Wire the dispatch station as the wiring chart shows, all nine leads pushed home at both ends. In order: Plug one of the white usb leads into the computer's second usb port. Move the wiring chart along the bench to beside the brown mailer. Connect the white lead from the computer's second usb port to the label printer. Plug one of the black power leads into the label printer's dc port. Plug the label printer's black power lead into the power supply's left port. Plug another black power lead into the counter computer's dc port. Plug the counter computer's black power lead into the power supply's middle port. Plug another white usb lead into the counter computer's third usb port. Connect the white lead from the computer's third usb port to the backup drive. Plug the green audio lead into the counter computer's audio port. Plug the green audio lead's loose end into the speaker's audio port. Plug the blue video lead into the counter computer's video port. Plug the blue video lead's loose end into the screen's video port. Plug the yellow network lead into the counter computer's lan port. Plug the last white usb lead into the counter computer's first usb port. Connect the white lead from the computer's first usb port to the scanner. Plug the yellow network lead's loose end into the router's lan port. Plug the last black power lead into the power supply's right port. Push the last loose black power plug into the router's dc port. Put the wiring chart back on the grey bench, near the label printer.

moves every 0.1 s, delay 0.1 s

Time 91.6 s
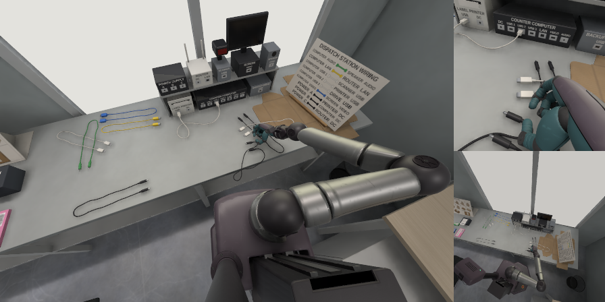C561 R532682368453587488476500597008t518530607i518564608m506543574r490540566l478539560e613592289 E494561

R489522497500504500500
R486515496
R487507496
hold
hold
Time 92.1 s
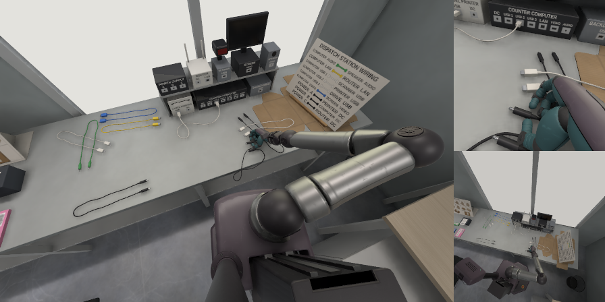C561 R528688367452587490479500598008t518530607i518564608m506543574r490540566l478539560e605582302 E494561

hold
hold
hold
hold
hold
